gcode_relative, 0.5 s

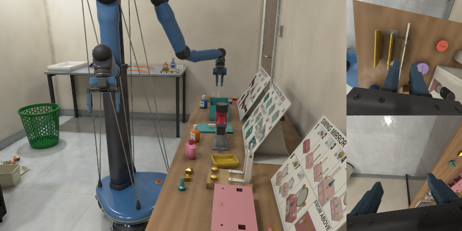R 326 -527 1011, 27 -34 -90, 76 65 -2, 94. L 290 646 885, 0 0 -100, 93 38 0, 24. Base. Camera 1126 -1280 1336, -51 80 -31, 84 54 -1

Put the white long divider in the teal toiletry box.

T2 G91 G1 X-1.9 Y1.4 Z-19.6
